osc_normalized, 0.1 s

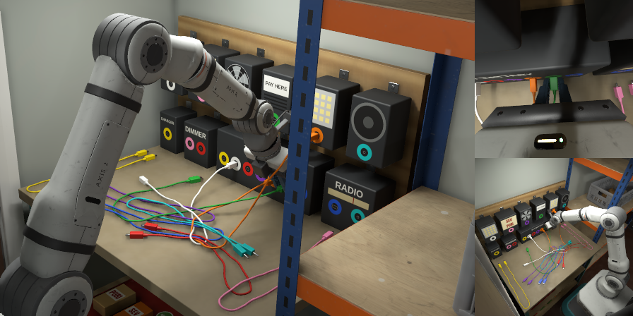R 683 63 61, 51 1 -86, 1 -100 0, 16. Camera -289 -744 667, 65 64 -40, 71 -70 4

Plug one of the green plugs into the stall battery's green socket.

[-0.002, 0.000, 0.005, 0.000, 0.000, 0.000, 0.48]
